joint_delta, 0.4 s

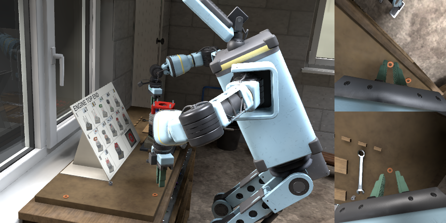R joints 122 61 -110 84 -88 71 -8, 540 -448 77, 1 0 -100, 50 -86 1, 30. L joints 110 73 -110 134 -114 71 -84, 336 311 36, -1 0 -100, -51 86 0, 17. Torso joints 363. Base. Camera 128 1473 665, 16 -94 -29, -98 -19 7

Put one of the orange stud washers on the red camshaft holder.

L540495500520533524517495 B500500500
